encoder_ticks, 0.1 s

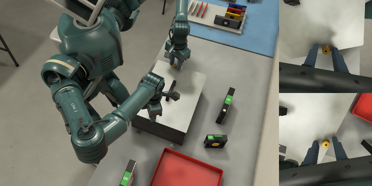R joints 110 42 -105 125 -79 80 -135, 351 -134 147, 0 0 -100, 58 -82 0, 34. L joints 126 42 -124 126 -73 69 136, 355 161 147, 1 0 -100, -89 45 -1, 34. Torso joints 368. Base. Camera 514 -627 1017, -23 54 -81, 92 39 -1
3302,2529,848,3471,1153,2959,508,34,3483,2529,638,3482,1219,2833,3595,34,368,0,0,2048

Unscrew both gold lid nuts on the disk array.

3330,2527,817,3473,1164,2933,828,34,3453,2546,673,3483,1204,2858,3274,34,368,0,0,2048
